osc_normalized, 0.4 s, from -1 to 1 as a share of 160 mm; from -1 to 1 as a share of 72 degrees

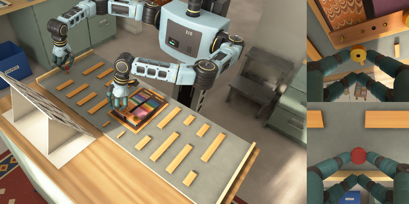R 514 -447 78, 0 -8 -100, 100 1 0, 18, tips 18 -16 131, 19 19 131, -19 6 127, -19 -7 127. L 559 -30 94, 22 -7 -97, 32 95 0, 18, tips 19 18 131, 19 -17 131, -19 -7 127, -19 6 127. Base. Camera 1045 509 862, -58 -40 -71, -62 78 6

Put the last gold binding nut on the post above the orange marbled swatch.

[0.000, 0.000, 0.000, 0.000, 0.000, 0.000, 0.94, 0.000, 0.000, 0.000, 0.000, 0.000, 0.000, 0.000, 0.000, 0.000, 0.000, 0.000, 0.000, 0.006, -0.077, -0.059, 0.003, -0.001, 0.098, 0.94, 0.000, 0.000, 0.000, 0.000, 0.000, 0.000, 0.000, 0.000, 0.000, 0.000, 0.000, 0.000, 0.000, 0.000, 0.000]
